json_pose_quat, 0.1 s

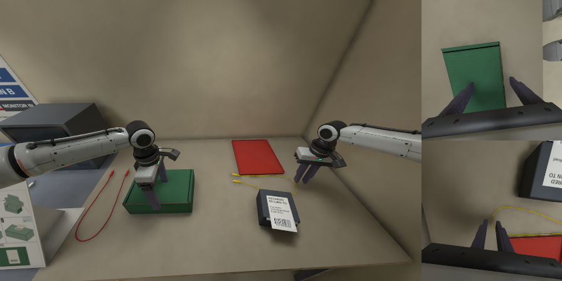R 452 -475 52, 0 0 -100, 34 94 0, 23. L 474 115 95, -4 1 -100, -99 14 4, 103. Base. Camera 154 -16 573, 77 -14 -62, -18 -98 0
{"right": {"position": [0.452, -0.475, 0.052], "rotation": [0.002, -0.171, -0.985, 0.001], "gripper": 0.023}, "left": {"position": [0.474, 0.115, 0.095], "rotation": [0.014, 0.655, -0.755, -0.016], "gripper": 0.103}, "base": [0.000, 0.000, 0.000]}

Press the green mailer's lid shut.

{"right": {"position": [0.452, -0.475, 0.043], "rotation": [0.002, -0.163, -0.987, 0.001], "gripper": 0.020}, "left": {"position": [0.473, 0.116, 0.105], "rotation": [0.016, 0.654, -0.756, -0.019]}}
